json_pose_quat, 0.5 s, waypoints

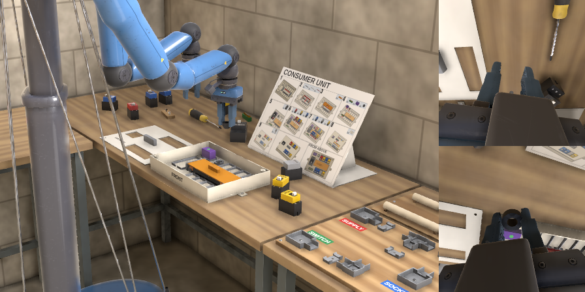R 439 168 110, 0 0 -100, 82 -58 0, 28. L 335 393 142, 0 0 -100, 96 29 0, 33. Base. Camera 184 -2025 850, 10 93 -35, 99 -10 0
{"right": {"position": [0.439, 0.168, 0.110], "rotation": [0.001, -0.888, -0.460, -0.001], "gripper": 0.028}, "left": {"position": [0.335, 0.393, 0.142], "rotation": [0.001, -0.598, -0.802, -0.002], "gripper": 0.033}, "base": [0.000, 0.000, 0.000]}

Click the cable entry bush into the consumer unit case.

{"right": {"position": [0.428, 0.136, 0.105], "rotation": [0.000, -0.916, -0.401, 0.000], "gripper": 0.000}, "left": {"position": [0.336, 0.392, 0.142]}, "base": [0.000, 0.000, -0.006]}
